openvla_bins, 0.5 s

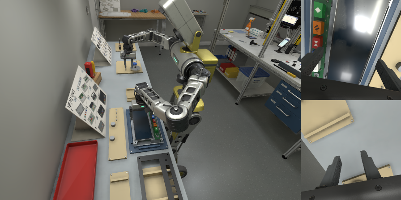R -170 -265 1256, -5 76 64, -100 -6 -1, 40. L -54 101 956, -5 76 64, -98 8 -17, 107. Base. Camera 1645, 5 -76 -64

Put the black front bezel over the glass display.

128 128 128 128 128 128 92 128 126 126 128 128 128 247 128 128 129
